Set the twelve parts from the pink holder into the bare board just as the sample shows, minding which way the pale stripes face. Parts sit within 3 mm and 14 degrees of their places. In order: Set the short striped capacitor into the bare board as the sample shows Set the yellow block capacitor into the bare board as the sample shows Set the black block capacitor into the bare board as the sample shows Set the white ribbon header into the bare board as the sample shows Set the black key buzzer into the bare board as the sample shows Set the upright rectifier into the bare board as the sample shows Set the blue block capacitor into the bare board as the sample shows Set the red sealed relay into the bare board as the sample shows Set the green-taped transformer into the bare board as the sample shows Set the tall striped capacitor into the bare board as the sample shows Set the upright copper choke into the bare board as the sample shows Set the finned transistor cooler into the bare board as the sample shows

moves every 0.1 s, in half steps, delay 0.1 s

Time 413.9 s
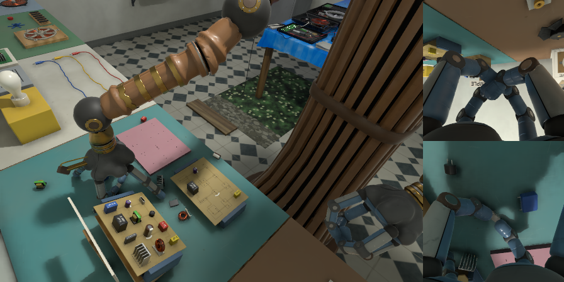C545 R442663358500600499525501597013t500484662i640500663m500517662r360500662e522548394 L577630306425564483559554441000t500497634i508506651m497494652r493507651e717552351

Ri492500505m500494497r508500505 Lt500512528
Rt500504497i492500505m500493496r508500505
R493514494499500498500i492500505r508500505 Lt500512528
Rt500505497i492500505m500492495r508500505
Ri492500505r508500505 Lt500513528
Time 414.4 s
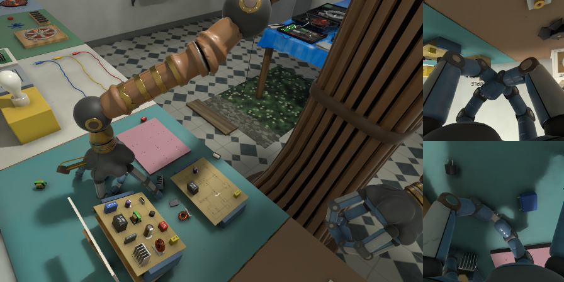C545 R442663358500600499525501597013t500484662i633500667m500517663r368500667e522548393 L578630306425564483559554441000t500496634i508506651m497494652r493508651e717552351

R494512496 Lt500513528
R494506496i492500505r508500505
R494488496i492500505r508500505e573520472
R494464496i492500505r509500505 Lt500512528
R498450516500494500500i491500504r509500504 Lt500512529
